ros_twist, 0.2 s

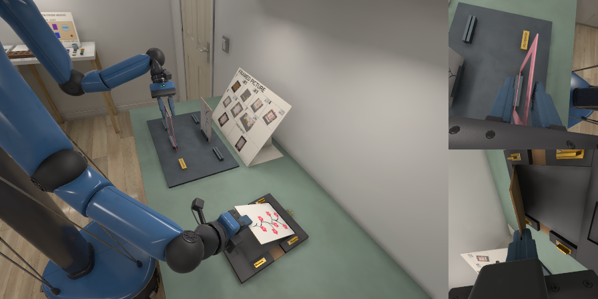R 513 -494 97, 84 22 -50, -50 -3 -86, 1. L 456 34 166, -3 -57 -82, -100 5 0, 28. Base. Camera 292 -724 624, 38 65 -65, 88 -46 5

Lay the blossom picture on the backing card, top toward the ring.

right_twist: {linear: {x: 0.000, y: 0.000, z: 0.000}, angular: {x: 0.00, y: 0.00, z: 0.00}}
right_gripper: {position: 0.000}
left_twist: {linear: {x: -0.001, y: -0.005, z: -0.009}, angular: {x: 0.00, y: 0.00, z: 0.00}}
left_gripper: {position: 0.028}
cmd_vel: {linear: {x: 0.000, y: 0.000}, angular: {z: 0.00}}
